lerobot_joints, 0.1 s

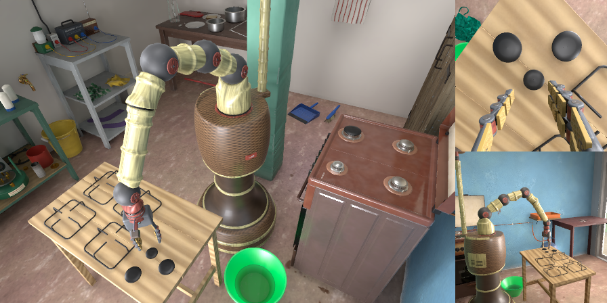R joints 58 56 7 85 3 32 132, 388 -556 714, 2 1 -100, -21 -98 -2, 60. Torso joints 205. Base. Camera 1055 -500 1658, -69 30 -66, 44 90 -4
{"j1.pos": 57.8, "j2.pos": 56.2, "j3.pos": 6.8, "j4.pos": 85.3, "j5.pos": 2.6, "j6.pos": 31.6, "j7.pos": 132.2, "grip.pos": 45, "t1.pos": 205.0, "forward.pos": 0.0, "left.pos": 0.0, "turn_left.pos": 0.0}

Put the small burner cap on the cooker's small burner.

{"j1.pos": 57.3, "j2.pos": 58.0, "j3.pos": 6.6, "j4.pos": 83.5, "j5.pos": -0.3, "j6.pos": 31.9, "j7.pos": 135.6, "grip.pos": 45, "t1.pos": 205.0, "forward.pos": 0.0, "left.pos": 0.0, "turn_left.pos": 0.0}
